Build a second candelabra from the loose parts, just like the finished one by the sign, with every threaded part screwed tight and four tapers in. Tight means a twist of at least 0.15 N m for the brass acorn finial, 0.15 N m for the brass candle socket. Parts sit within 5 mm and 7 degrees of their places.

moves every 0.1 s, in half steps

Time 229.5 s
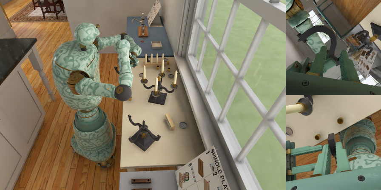C543 R476687505507598520469521407012e476667430 L472689516469521407577563489026e459685634

R517512462499514502500 L517484577504502500500e462482543
R528518438500528506500 L514486587512502496500
R535524421498544510500 L511488594524500492500
R538526414497558514500 L507490604539500487500
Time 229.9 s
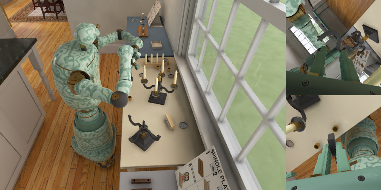C543 R482691493507598518451519415012e470671420 L475686534470530409579561494026e450680643

R541526411497568514500 L504492611550502483500
R541528411497572514500 L505492615557502481500
R538528412495572513500 L506494616563502481500e467432513
R538528412495572513500e465518463 L506492616563502481500
